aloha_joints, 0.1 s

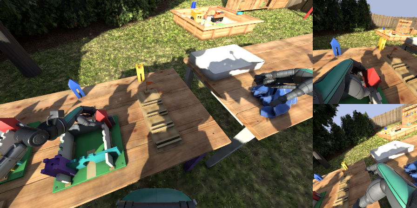R joints -36 57 56 123 109 -55 28, 416 -337 300, 14 81 -57, 98 -18 -1, 96, tips 15 -12 123, 21 106 124, 4 106 125, -13 107 122, -28 104 102. L joints -21 44 12 123 53 -38 44, 449 266 90, 24 -63 -74, -94 -33 -3, 39, tips 18 -19 125, 21 -73 126, 4 -73 126, -13 -86 122, -27 -88 109. Torso joints 225. Base. Head 0 41. Camera 146 0 550, 64 0 -77, 0 -100 0
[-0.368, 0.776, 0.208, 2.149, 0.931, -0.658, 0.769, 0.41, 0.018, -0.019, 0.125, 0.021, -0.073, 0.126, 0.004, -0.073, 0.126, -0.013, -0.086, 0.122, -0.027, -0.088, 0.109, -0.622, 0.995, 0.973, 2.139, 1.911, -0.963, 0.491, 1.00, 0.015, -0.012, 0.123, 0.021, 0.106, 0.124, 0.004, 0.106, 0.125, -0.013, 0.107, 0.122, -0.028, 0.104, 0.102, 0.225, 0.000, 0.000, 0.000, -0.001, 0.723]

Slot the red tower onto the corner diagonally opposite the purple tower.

[-0.367, 0.773, 0.205, 2.147, 0.924, -0.657, 0.770, 0.25, 0.016, -0.032, 0.123, 0.021, -0.069, 0.125, 0.004, -0.068, 0.124, -0.013, -0.086, 0.122, -0.027, -0.088, 0.109, -0.622, 0.996, 0.973, 2.139, 1.910, -0.962, 0.493, 1.00, 0.015, -0.012, 0.123, 0.021, 0.106, 0.124, 0.004, 0.106, 0.125, -0.013, 0.107, 0.122, -0.028, 0.104, 0.102, 0.224, 0.000, 0.000, 0.000, -0.001, 0.723]
